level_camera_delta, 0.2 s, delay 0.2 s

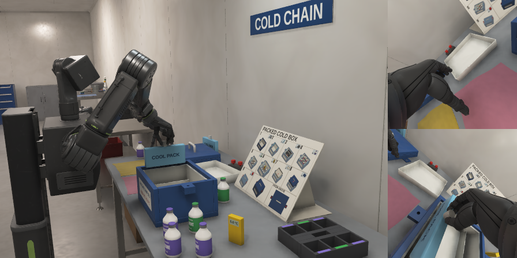R -134 322 1461, 2 100 4, 94 -3 35, 12, tips 11 27 104, 19 51 105, 4 51 105, -9 36 47, -19 35 43. L -168 390 1712, 0 100 0, -94 0 -34, 81, tips 13 10 103, 18 -89 104, 3 -90 105, -11 -90 102, -24 -88 86. Base. Camera 563, -1 18 98, 100 4 0

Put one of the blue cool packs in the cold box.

R500538500501500500488t503525489i499484494m500487493r500500500l501499501 L500500500 B500500500
